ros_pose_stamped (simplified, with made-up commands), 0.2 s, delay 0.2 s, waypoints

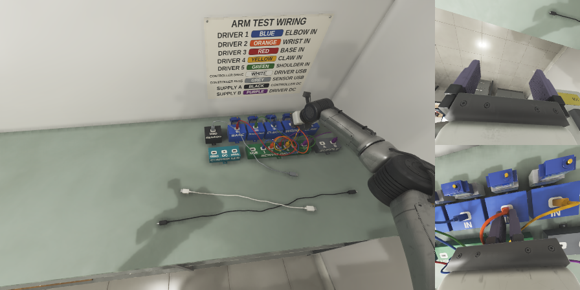R 736 -471 908, 48 -3 -87, -7 -100 0, 11. L 312 365 1218, 0 0 -100, 0 -100 0, 94. Base. Head -10 52. Camera 235 -14 1473, 61 -11 -79, -17 -98 0
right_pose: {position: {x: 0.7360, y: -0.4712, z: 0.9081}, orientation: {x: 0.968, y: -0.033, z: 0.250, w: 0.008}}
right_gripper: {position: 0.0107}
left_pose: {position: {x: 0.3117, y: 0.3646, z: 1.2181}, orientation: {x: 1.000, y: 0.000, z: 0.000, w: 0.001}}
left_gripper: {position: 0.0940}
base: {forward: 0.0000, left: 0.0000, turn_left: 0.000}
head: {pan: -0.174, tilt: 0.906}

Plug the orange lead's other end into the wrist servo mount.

right_pose: {position: {x: 0.7328, y: -0.4697, z: 0.9026}, orientation: {x: 0.970, y: -0.033, z: 0.239, w: 0.010}}
right_gripper: {position: 0.0000}
left_pose: {position: {x: 0.3101, y: 0.3654, z: 1.2186}, orientation: {x: 1.000, y: 0.000, z: 0.000, w: 0.000}}
base: {forward: 0.0007, left: -0.0004, turn_left: -0.001}
head: {pan: -0.161, tilt: 0.907}
